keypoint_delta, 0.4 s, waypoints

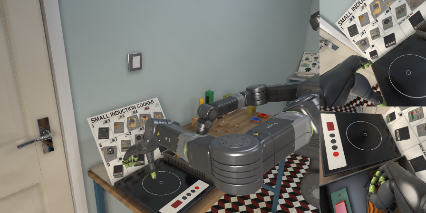R 171 574 926, 34 92 -19, -94 34 -1, 0, tips 17 36 106, 19 54 108, 7 43 67, -10 41 60, -22 40 55. L -71 493 750, 0 100 0, 70 0 -71, 96, tips 15 12 123, 21 -106 124, 4 -106 125, -13 -107 122, -28 -104 102. Base. Camera 627, -1 32 95, 100 2 0

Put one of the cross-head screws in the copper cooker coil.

R501504501t500503499i500498499m500500500r500500500l500500500 L500500500499501500499501500 B500500500
